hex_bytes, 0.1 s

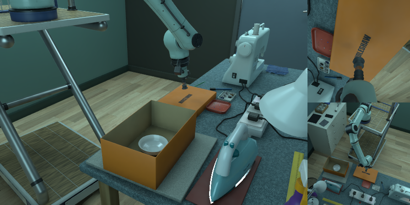R 125 401 958, 20 98 -3, -98 19 -4, 40. Camera 477, 0 44 90, 100 0 0

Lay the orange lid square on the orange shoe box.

8057F78627417D3811000
